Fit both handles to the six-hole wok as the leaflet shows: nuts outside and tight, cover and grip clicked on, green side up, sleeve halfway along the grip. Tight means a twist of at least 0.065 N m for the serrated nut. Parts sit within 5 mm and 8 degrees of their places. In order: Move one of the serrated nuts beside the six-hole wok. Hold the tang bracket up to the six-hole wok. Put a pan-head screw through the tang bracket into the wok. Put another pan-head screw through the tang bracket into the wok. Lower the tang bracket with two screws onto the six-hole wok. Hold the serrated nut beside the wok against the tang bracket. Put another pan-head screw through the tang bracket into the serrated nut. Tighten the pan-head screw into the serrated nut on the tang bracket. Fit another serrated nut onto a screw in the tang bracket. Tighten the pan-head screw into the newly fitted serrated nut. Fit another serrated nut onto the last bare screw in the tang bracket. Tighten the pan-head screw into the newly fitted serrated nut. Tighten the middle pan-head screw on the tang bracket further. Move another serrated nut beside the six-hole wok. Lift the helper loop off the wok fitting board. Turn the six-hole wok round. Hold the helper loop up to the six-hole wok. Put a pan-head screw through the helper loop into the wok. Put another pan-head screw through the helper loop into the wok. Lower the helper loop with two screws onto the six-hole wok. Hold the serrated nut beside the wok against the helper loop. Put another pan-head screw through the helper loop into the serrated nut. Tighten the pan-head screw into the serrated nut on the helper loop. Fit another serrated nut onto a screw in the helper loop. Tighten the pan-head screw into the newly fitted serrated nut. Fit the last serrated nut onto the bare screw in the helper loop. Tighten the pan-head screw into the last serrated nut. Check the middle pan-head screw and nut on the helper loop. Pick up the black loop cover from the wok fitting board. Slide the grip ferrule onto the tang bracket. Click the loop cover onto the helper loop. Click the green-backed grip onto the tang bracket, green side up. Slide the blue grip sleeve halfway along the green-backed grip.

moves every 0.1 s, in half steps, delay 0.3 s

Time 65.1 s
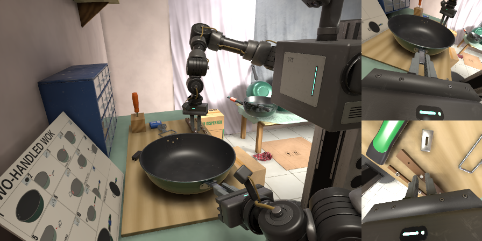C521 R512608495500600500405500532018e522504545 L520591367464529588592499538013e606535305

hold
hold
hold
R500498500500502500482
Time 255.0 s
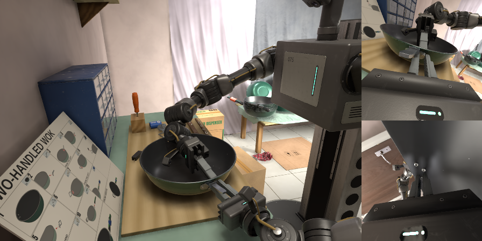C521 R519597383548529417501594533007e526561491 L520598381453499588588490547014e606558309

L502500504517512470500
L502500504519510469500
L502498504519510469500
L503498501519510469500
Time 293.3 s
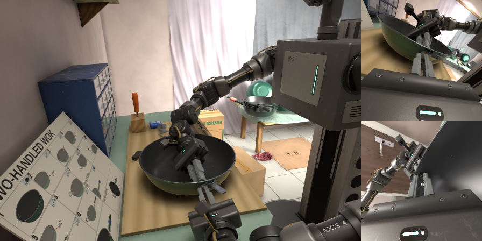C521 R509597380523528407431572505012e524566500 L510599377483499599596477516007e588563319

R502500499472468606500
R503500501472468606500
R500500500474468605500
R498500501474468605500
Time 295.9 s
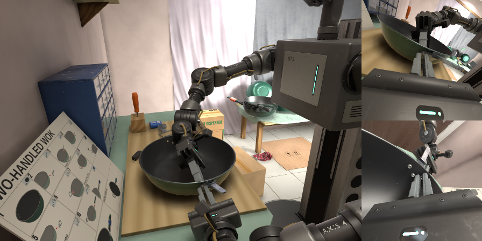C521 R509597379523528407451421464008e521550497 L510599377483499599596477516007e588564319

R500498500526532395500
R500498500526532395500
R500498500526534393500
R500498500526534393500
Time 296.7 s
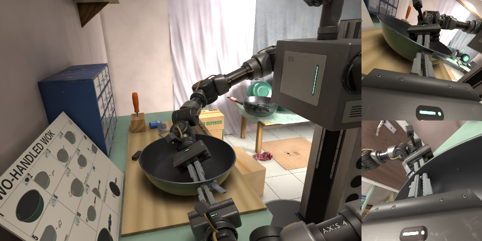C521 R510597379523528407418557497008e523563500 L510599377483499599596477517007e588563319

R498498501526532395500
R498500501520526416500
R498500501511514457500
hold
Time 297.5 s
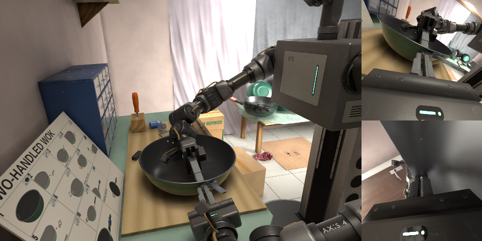C521 R510597379522529407511594531008e527571498 L510599377483499598596477517007e588563319

hold
R497496499 L502498499
R499496498498500501510
R499496498498500501504
R500498500 L500498500
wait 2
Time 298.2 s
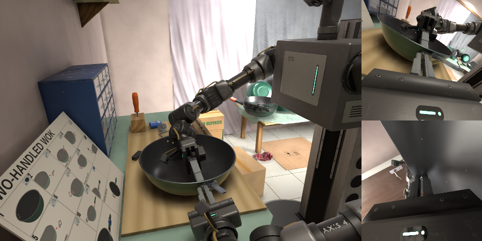C521 R509597379523528407511594531013e527571497 L510599377483499599596477517007e588563319

hold
hold
R500498504
R499498507499498507500
R499498507489488543500
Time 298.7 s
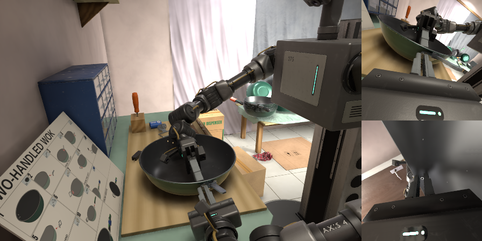C521 R509597379523528407511594531012e527571497 L510599377483499599596477516007e588563319

R499498503480476580500
R501500502474470600500
R501500502472468606500
R501500502472468606500
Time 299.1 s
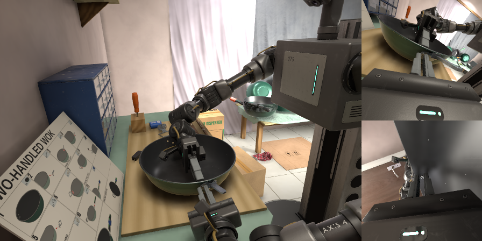C521 R509596380523528407491596527012e527570499 L510599377483499599596477516007e588563319

R500498500472468606500
R500500500474468605500
R500500500472468606500
R500500500472468606500
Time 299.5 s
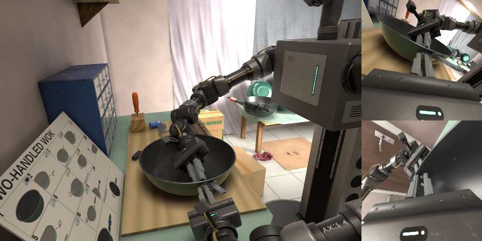C521 R509596380523528407424565501012e524565501 L510599377483499599596477516007e588563319

R501500502472468606500
R501498502474468605500
R500500500474468605500
R500500500472468606500
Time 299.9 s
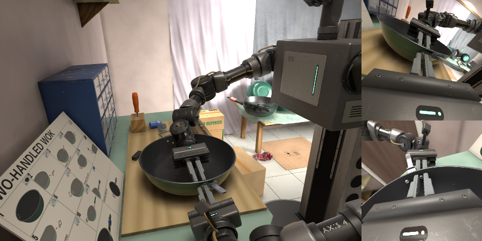C521 R509596380523528407403494475012e522559501 L510599377483499599596477516007e588563319

R500500500472468606500
R500500500474468605500
R502500499476470599500
R501500497482480566500
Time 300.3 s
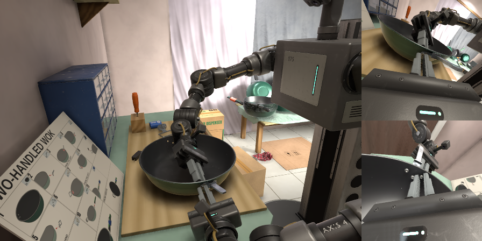C521 R509596380523528407441427464012e520552499 L510599377483499599596477516007e588563319

R502500495
R502502495
hold
hold
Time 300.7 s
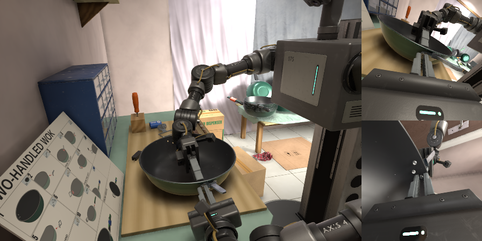C521 R509596379523528407497405470012e520547496 L510599377483499599596477516007e588563319

hold
R500498500500500500488
hold
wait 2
R502498499505506478500
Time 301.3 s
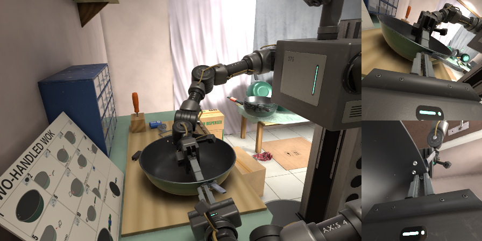C521 R509597379523528407496405470012e520548496 L510599377483499599596477516007e588563319

R502498499515518438500
R500498500523528408500
R500498500526532395500
R500498500526532395500
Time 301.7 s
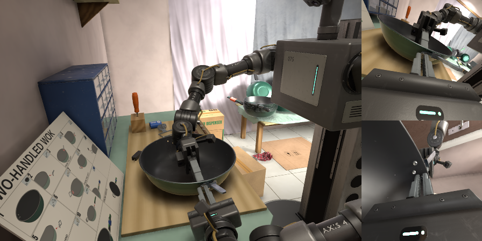C521 R509597379523528407491405469008e520548496 L510599377483499599596477516007e588563319

R502498499528532394500
R502498499528532394500
R502498499526534393500
R500496500526534393500
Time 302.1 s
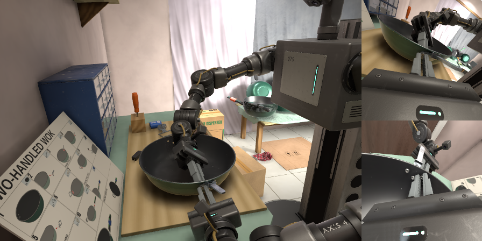C521 R509597379523528407428440464008e521553498 L510599377483499599596477517007e588563319

R500496500526532395500
R500498500526532395500
R500498500525532396500
R500498500526534393500 L501500502
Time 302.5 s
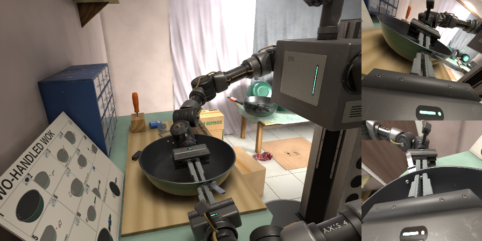C521 R509597379523528407403513480008e522559500 L510599377483499599596477517007e588563319

R500498500526532395500
R500498500527532393500
R500498500526532393500
R500498500519526418500
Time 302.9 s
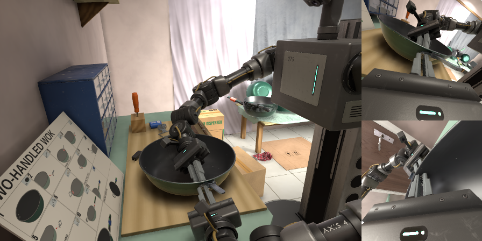C521 R509597379523528407437577508008e524565500 L510599377483499598596477517007e588563319

R500498500510514456500
R500498500503504488500
hold
hold
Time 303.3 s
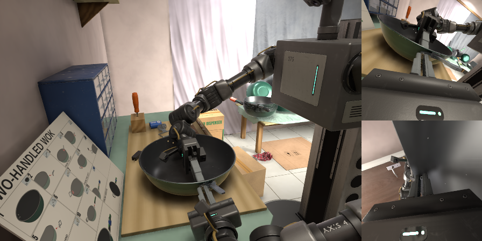C521 R509597379523528407505595530008e527570498 L510599377483499599596477517007e588563319

R500498500498500501510
R500498500498500501505
hold
hold
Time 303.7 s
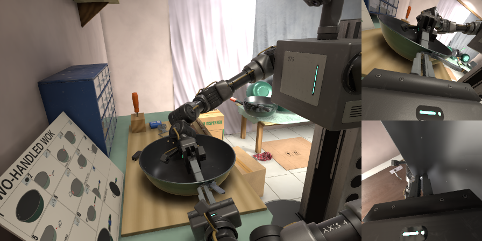C521 R510597379523529407511594532008e527571497 L510599377483499599596477517007e588563319

R499500503
R499498507
R497498508495494522500
R500498504485482562500
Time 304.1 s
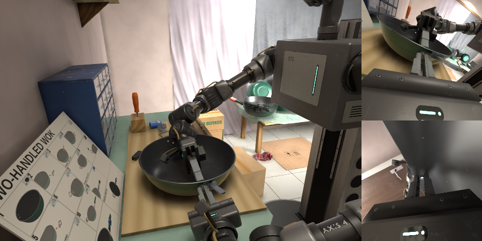C521 R509597379523528407510595531013e527571497 L510599377483499599596477516007e588563319

R501498502477472592500
R501498502472468606500
R501500502472468606500
R501500502472468606500
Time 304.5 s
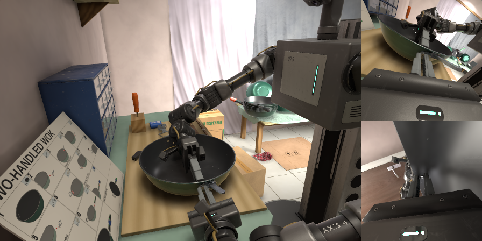C521 R509596380522528407491596527013e526570499 L510599377483499599596477516007e588563319

R498500501472468606500
R500498500472468606500
R500498500473468607500
R501498502472468606500
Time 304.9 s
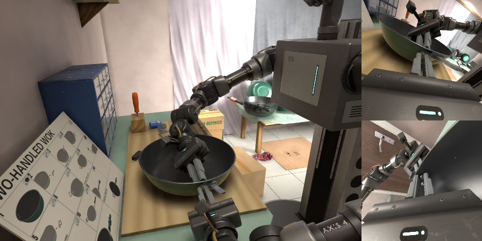C521 R509596380522528407424565501013e523564501 L510599377483499599596477516007e588563319

R501500502474468605500
R501500502474468605500
R500500500472468606500
R500500500472468606500
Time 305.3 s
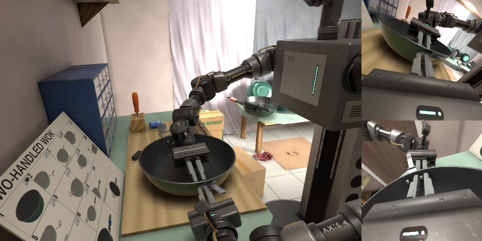C521 R509596380523528407403495475013e521558501 L510599377483499599596477516007e588563319

R500500500472468606500
R500498500474468605500
R502500499479474583500
R502502495489486543500
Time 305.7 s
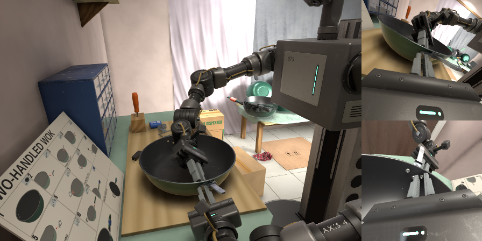C521 R509596380523528407442427464013e520552499 L510599377483499599596477516007e588563319

R504502494
hold
hold
R498500501500502500487
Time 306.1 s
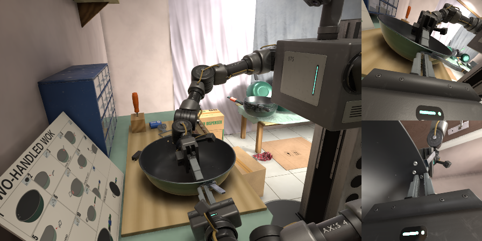C521 R509596380523528407495405470013e520547496 L510599377483499599596477516007e588563319

hold
R500500500500500500500
hold
R500498500501502493500
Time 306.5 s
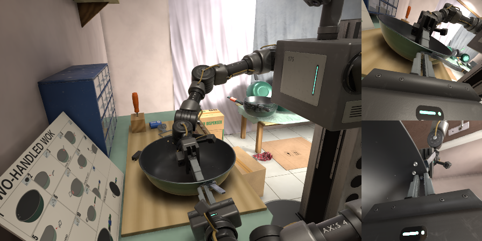C521 R509597379523528407497405470010e520547495 L510599377483499599596477516007e588563319

R500498500509512458500
R500498500520524420500
R500498500526532400500
R501498502527532397500
